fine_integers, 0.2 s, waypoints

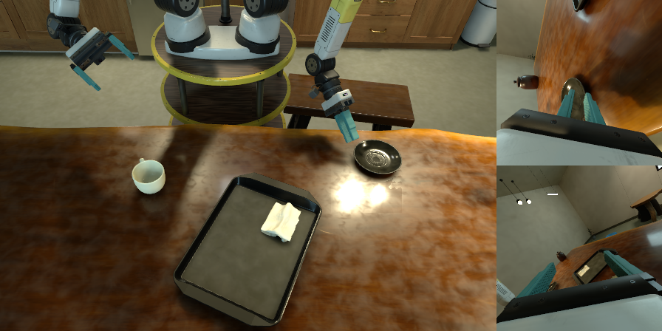R 536 -262 318, 71 70 -7, 63 -68 -38, 110. L 511 432 60, 72 39 -58, -51 -26 -82, 24. Camera 1364 93 874, -67 1 -75, 0 100 1
53562,-26177,31763,-18396,-3548,-14579,11000,51068,43194,5996,-19240,11651,-5930,2365

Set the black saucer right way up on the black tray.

53526,-26167,31784,-18397,-3551,-14594,11000,48055,45656,6032,-18951,12138,-6288,2365
